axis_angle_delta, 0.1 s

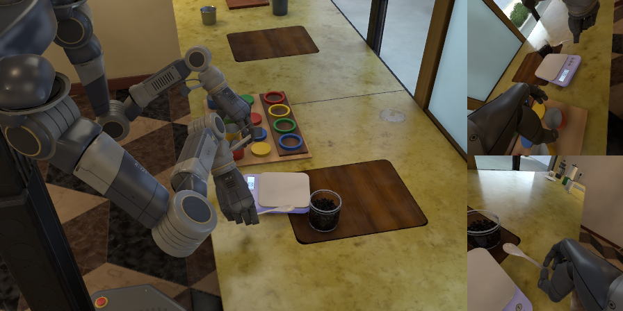R 451 -147 44, 26 3 -97, 12 -99 0, 0, tips 18 35 106, 19 54 108, 6 43 69, -10 42 59, -22 40 53. L 450 135 77, 0 0 -100, -73 68 0, 64, tips 15 -7 124, 24 -86 125, 6 -86 125, -10 -40 66, -22 -39 60. Base. Camera 332 -929 887, 8 77 -63, 99 -14 -5

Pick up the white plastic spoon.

right position: 0.0 0.0 0.0; thumb: 0.1 0.5 -0.3; index: 0.1 -0.3 -0.1; middle: 0.0 -0.1 0.3; ring: 0.0 0.0 0.0; little: 0.0 0.0 0.0
left position: 0.0 0.0 0.0; gripper: 6.5; thumb: 0.0 0.0 0.0; index: 0.0 0.0 0.0; middle: 0.0 0.0 0.0; ring: 0.0 0.0 0.1; little: 0.1 0.0 0.0
base: 0.0 0.0 0.0
